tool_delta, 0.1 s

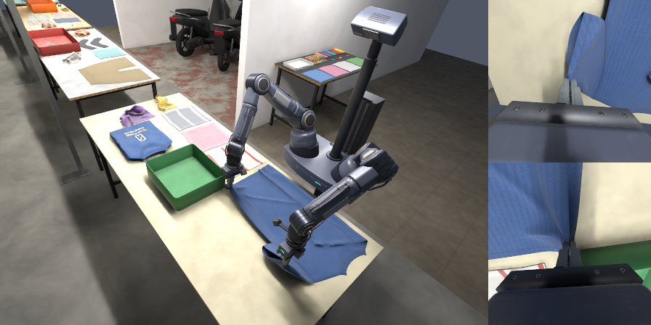R 0 981 983, -8 99 -7, -76 -11 -64, 3. L 232 928 536, -7 100 -5, 76 8 64, 2. Base. Camera 1045, 5 64 76, 100 -8 0

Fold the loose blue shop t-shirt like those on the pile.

R500494491494500500497 L500520473504500500498
